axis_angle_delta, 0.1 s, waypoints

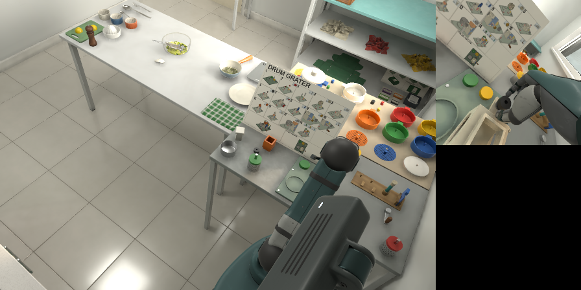R 177 -568 994, 0 0 -100, 18 -98 0, 23, tips 15 20 124, 15 74 126, 6 44 74. Base. Camera -20 417 2150, 41 -47 -78, -69 -72 7

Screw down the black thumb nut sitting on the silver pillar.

position: 0.0 0.0 -0.1; rotation: -0.14 -0.53 -0.84 0.3; thumb: 0.0 0.0 0.0; index: 0.0 0.0 0.0; middle: 0.0 0.0 0.0
base: 0.0 0.0 0.0
